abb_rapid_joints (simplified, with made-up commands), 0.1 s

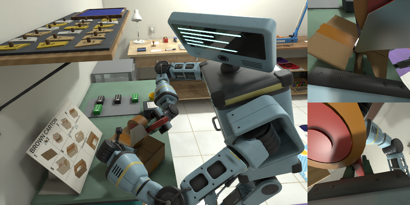R joints 106 29 -115 126 120 48 -95, 401 83 275, 40 89 21, -58 42 -70, 22. L joints 76 27 -55 80 -78 82 -70, 501 52 120, -28 -70 -65, -93 37 -1, 20. Torso joints 449. Base. Camera 325 745 802, 7 -85 -51, -100 -6 -4
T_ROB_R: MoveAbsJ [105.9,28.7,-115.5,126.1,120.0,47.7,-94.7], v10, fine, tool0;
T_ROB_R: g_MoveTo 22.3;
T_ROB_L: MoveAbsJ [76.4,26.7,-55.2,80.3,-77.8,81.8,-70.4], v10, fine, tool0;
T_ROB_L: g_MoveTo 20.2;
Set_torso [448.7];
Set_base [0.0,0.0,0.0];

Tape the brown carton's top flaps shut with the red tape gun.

T_ROB_R: MoveAbsJ [105.6,28.5,-115.3,125.9,120.1,47.6,-94.0], v30, fine, tool0;
T_ROB_R: g_MoveTo 0.2;
T_ROB_L: MoveAbsJ [76.3,26.6,-55.7,79.9,-78.5,81.8,-70.7], v60, fine, tool0;
Set_base [0.0,0.1,0.0];
